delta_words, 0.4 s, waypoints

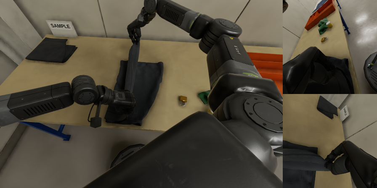R -29 408 623, 5 100 -3, -89 6 46, 0, tips 16 37 125, 22 50 126, 7 50 127, -12 47 122, -28 49 109. L -49 478 212, 6 100 1, -97 6 -25, 0, tips 16 -32 123, 21 -46 124, 4 -44 124, -12 -47 122, -28 -49 109. Base. Head -32 56. Camera 582, 1 84 54, 100 -2 0

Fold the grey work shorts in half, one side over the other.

R right 7 down 2 tipaway 1 tipleft 1 open 1t504536482i497481490m498487492r500500500l500500500 L right 2 down 2 near 1 tipleft 1t503471487i498518490m501507496r500500500l500499500 B500500500
